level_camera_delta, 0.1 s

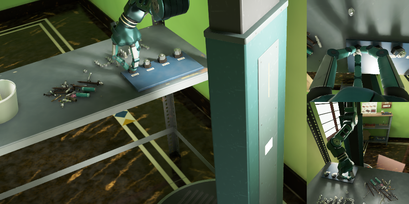R -177 831 1549, 0 100 -1, 100 0 -1, 14, tips 0 -16 152, 14 8 152, -13 7 151. Base. Camera 1566, -6 54 84, 99 12 0

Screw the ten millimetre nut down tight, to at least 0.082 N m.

R500499501501491500502t500498500i501501500m499500500 B500500500
